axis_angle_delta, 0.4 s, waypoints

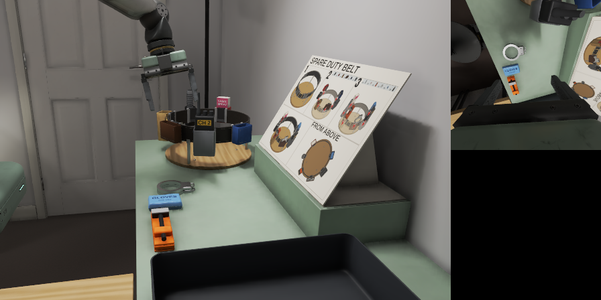R 541 80 242, 18 -29 -94, 98 -4 20, 103. Camera 448 -888 434, 22 92 -32, 97 -23 2

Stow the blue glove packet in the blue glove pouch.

position: -3.7 -8.3 -13.8; rotation: -0.84 0.51 0.17 21.5
